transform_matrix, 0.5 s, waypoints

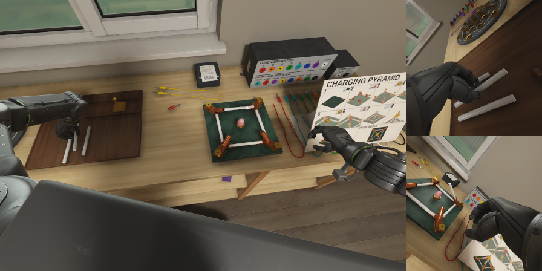R 453 -277 194, 31 14 -94, 86 39 34, 20, tips 12 23 104, 20 56 105, 6 55 105, -8 34 56, -18 33 50. L 374 629 42, 0 0 -100, 51 -86 0, 8, tips 12 -28 104, 21 -48 106, 5 -49 105, -8 -33 50, -18 -33 45. Base. Head 12 60. Camera 118 15 695, 49 10 -87, 21 -98 0
right matrix: -0.416 0.856 0.306 0.453 0.909 0.391 0.143 -0.277 0.002 0.338 -0.941 0.194; gripper: 0.020; thumb: 0.012 0.023 0.104; index: 0.020 0.056 0.105; middle: 0.006 0.055 0.105; ring: -0.008 0.034 0.056; little: -0.018 0.033 0.050
left matrix: 0.860 0.510 -0.005 0.374 0.510 -0.860 0.003 0.629 -0.003 -0.005 -1.000 0.042; gripper: 0.008; thumb: 0.012 -0.028 0.104; index: 0.021 -0.048 0.106; middle: 0.005 -0.049 0.105; ring: -0.008 -0.033 0.050; little: -0.018 -0.033 0.045
base: 0.000 0.000 0.000
head: 0.211 1.047

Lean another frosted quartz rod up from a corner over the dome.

right matrix: -0.416 0.856 0.307 0.453 0.909 0.391 0.142 -0.277 0.001 0.339 -0.941 0.194; thumb: 0.012 0.022 0.105; index: 0.020 0.056 0.106
left matrix: 0.917 0.396 0.052 0.391 0.396 -0.918 -0.001 0.599 0.047 0.022 -0.999 0.057; gripper: 0.000; thumb: 0.014 -0.037 0.102; index: 0.020 -0.043 0.104; middle: 0.005 -0.047 0.104; ring: -0.009 -0.034 0.049; little: -0.018 -0.034 0.044
